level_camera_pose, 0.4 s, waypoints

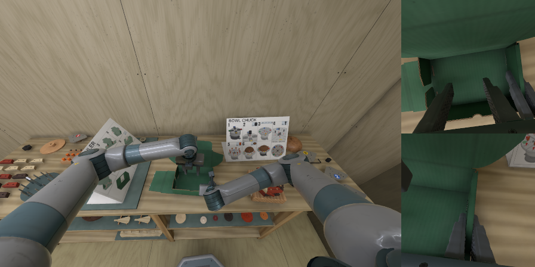R 66 745 385, 5 77 64, 100 0 -8, 9. L -47 653 404, 2 99 13, 100 0 -9, 55. Base. Camera 773, 0 67 74, 100 0 0
R517686346505577564600500492009 L488663351502599513600500491055 B500500500

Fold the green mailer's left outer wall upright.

R517688346505577564600500492000 L461665348504592539600500491055
